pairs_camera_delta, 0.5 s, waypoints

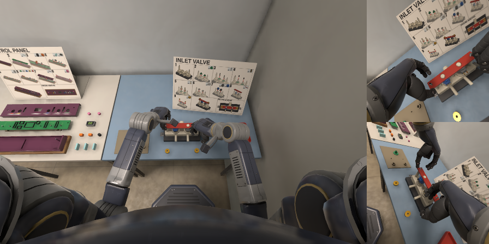R 70 67 722, -7 50 86, -63 -69 35, 40, tips 15 19 124, 24 74 125, 6 74 125, -10 40 66, -22 39 59. L -83 5 766, 13 48 86, -13 87 -47, 40, tips 15 -19 124, 23 -75 125, 7 -74 125, -10 -40 66, -21 -39 60. Base. Head 0 62. Camera 818, 0 -47 -88

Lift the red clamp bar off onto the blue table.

R: position x=-4 y=-67 z=+40 rotation rx=-2.5 ry=+11.6 rz=+26.4 grip=+1 thumb thumb_x=+0 thumb_y=+0 thumb_z=+0 index index_x=+0 index_y=+0 index_z=+0 middle middle_x=+0 middle_y=+0 middle_z=+0 ring ring_x=+0 ring_y=+0 ring_z=+0 little little_x=+0 little_y=+0 little_z=+0 | L: position x=+0 y=+0 z=+0 rotation rx=+0.5 ry=-0.1 rz=-0.2 grip=+1 thumb thumb_x=+0 thumb_y=+0 thumb_z=+0 ring ring_x=+0 ring_y=+0 ring_z=+0 little little_x=+0 little_y=+0 little_z=+0 | base forward=+0 left=+0 turn_left=+0.0 | head pan=-0.1 tilt=-0.1
